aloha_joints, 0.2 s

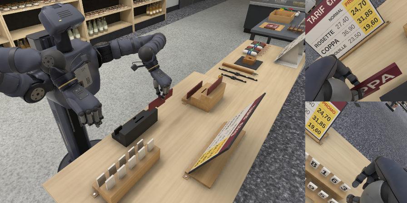R joints -12 137 33 113 111 -57 48, 490 -243 299, 0 0 -100, 100 0 0, 7, tips 15 31 125, 15 62 126, 6 44 74, -10 40 66, -21 39 60. L joints 99 52 -83 123 68 -83 66, 501 161 162, 1 0 -100, -99 11 -1, 0, tips 15 -39 125, 16 -57 126, 6 -44 65, -10 -41 58, -22 -41 53. Torso joints 618. Camera 924 -545 758, -44 66 -61, 83 55 0
[1.721, 0.907, -1.442, 2.151, 1.186, -1.451, 1.150, 0.00, 0.015, -0.039, 0.125, 0.016, -0.057, 0.126, 0.006, -0.044, 0.065, -0.010, -0.041, 0.058, -0.022, -0.041, 0.053, -0.204, 2.387, 0.576, 1.964, 1.930, -1.002, 0.843, 0.07, 0.015, 0.031, 0.125, 0.015, 0.062, 0.126, 0.006, 0.044, 0.074, -0.010, 0.040, 0.066, -0.021, 0.039, 0.060, 0.618]

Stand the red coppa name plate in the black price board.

[1.735, 0.760, -1.450, 2.184, 1.155, -1.525, 1.311, 0.00, 0.016, -0.048, 0.122, 0.018, -0.048, 0.122, 0.006, -0.044, 0.065, -0.010, -0.041, 0.058, -0.021, -0.040, 0.053, -0.205, 2.385, 0.575, 1.966, 1.928, -1.000, 0.844, 0.07, 0.015, 0.031, 0.125, 0.015, 0.062, 0.126, 0.006, 0.044, 0.074, -0.010, 0.040, 0.066, -0.021, 0.039, 0.060, 0.619]
